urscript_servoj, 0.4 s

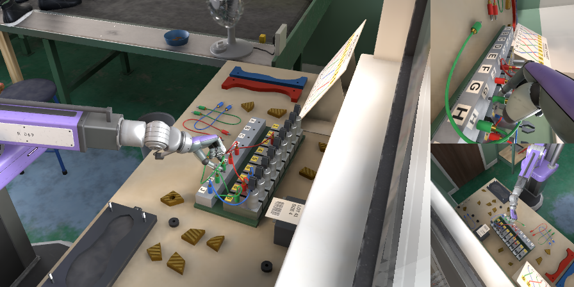R joints -21 83 70 34 -30 -98, 706 301 74, 72 -6 -69, 13 99 5, 0, tips 15 36 122, 16 61 122, 7 33 72, -8 29 65, -17 31 58. Torso joints 590. Base. Camera 1142 -647 962, -34 71 -61, 92 40 -4
servoj([-0.3747, 1.4414, 0.070, 0.5867, -0.5175, -1.7037])
rq_move(255)
set_thumb([0.015, 0.036, 0.122])
set_index([0.016, 0.061, 0.122])
set_middle([0.007, 0.033, 0.072])
set_ring([-0.008, 0.029, 0.065])
set_little([-0.017, 0.031, 0.058])
set_torso([0.590])
set_base([0.000, 0.000, 0.0000])

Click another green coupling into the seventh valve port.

servoj([-0.3762, 1.4379, 0.070, 0.5874, -0.5143, -1.7040])
set_thumb([0.016, 0.043, 0.119])
set_index([0.017, 0.056, 0.121])
set_ring([-0.008, 0.029, 0.063])
set_little([-0.016, 0.031, 0.058])
set_base([0.000, 0.000, -0.0001])
